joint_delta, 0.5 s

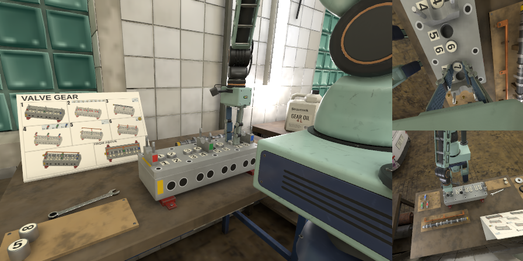R joints -6 31 -23 122 23 31 -124, 424 -94 944, 0 0 -100, 100 -1 0, 29. Torso joints 440. Base. Camera -89 393 1159, 81 -52 -27, -53 -85 2

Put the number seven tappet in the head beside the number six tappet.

R501501502501501497499515
